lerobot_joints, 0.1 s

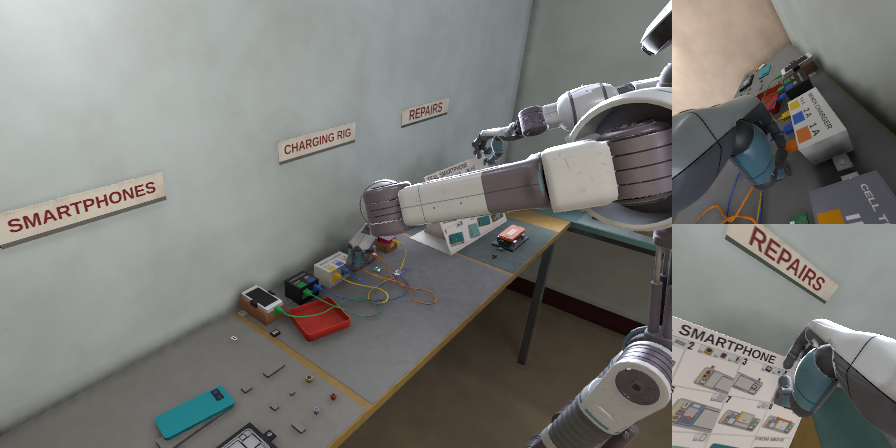R joints 114 72 -123 109 34 -42 79, 719 -445 282, 26 0 -96, 95 -17 26, 4, tips 24 41 133, 27 76 136, 9 54 93. L joints 75 22 -93 69 55 -111 155, 702 201 39, -3 11 -99, 26 -96 -12, 0, tips 23 -46 134, 28 -67 136, 9 -55 92. Torso joints 558. Base. Camera -235 1059 825, 70 -57 -44, -63 -78 0
{"right_j1.pos": 114.2, "right_j2.pos": 72.1, "right_j3.pos": -123.2, "right_j4.pos": 108.6, "right_j5.pos": 33.9, "right_j6.pos": -41.6, "right_j7.pos": 79.0, "right_grip.pos": 3, "right_thumb_x.pos": 24.3, "right_thumb_y.pos": 40.5, "right_thumb_z.pos": 133.2, "right_index_x.pos": 26.5, "right_index_y.pos": 75.8, "right_index_z.pos": 135.6, "right_middle_x.pos": 8.8, "right_middle_y.pos": 53.8, "right_middle_z.pos": 92.9, "left_j1.pos": 75.2, "left_j2.pos": 22.0, "left_j3.pos": -93.1, "left_j4.pos": 69.1, "left_j5.pos": 54.7, "left_j6.pos": -111.2, "left_j7.pos": 155.2, "left_grip.pos": 0, "left_thumb_x.pos": 23.3, "left_thumb_y.pos": -46.5, "left_thumb_z.pos": 133.6, "left_index_x.pos": 27.7, "left_index_y.pos": -66.7, "left_index_z.pos": 136.2, "left_middle_x.pos": 8.7, "left_middle_y.pos": -54.6, "left_middle_z.pos": 92.4, "t1.pos": 557.8, "forward.pos": 0.0, "left.pos": 0.0, "turn_left.pos": 0.0}

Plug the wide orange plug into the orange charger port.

{"right_j1.pos": 114.0, "right_j2.pos": 71.8, "right_j3.pos": -123.2, "right_j4.pos": 108.3, "right_j5.pos": 34.0, "right_j6.pos": -41.4, "right_j7.pos": 79.0, "right_grip.pos": 3, "right_thumb_x.pos": 24.4, "right_thumb_y.pos": 40.3, "right_thumb_z.pos": 133.6, "right_index_x.pos": 26.6, "right_index_y.pos": 75.6, "right_index_z.pos": 135.6, "right_middle_x.pos": 8.8, "right_middle_y.pos": 53.9, "right_middle_z.pos": 93.1, "left_j1.pos": 75.3, "left_j2.pos": 21.3, "left_j3.pos": -93.1, "left_j4.pos": 67.3, "left_j5.pos": 54.5, "left_j6.pos": -110.6, "left_j7.pos": 154.0, "left_grip.pos": 0, "left_thumb_x.pos": 23.8, "left_thumb_y.pos": -50.7, "left_thumb_z.pos": 133.4, "left_index_x.pos": 27.9, "left_index_y.pos": -61.3, "left_index_z.pos": 134.7, "left_middle_x.pos": 8.7, "left_middle_y.pos": -54.6, "left_middle_z.pos": 92.6, "t1.pos": 558.0, "forward.pos": -0.1, "left.pos": 0.0, "turn_left.pos": 0.0}
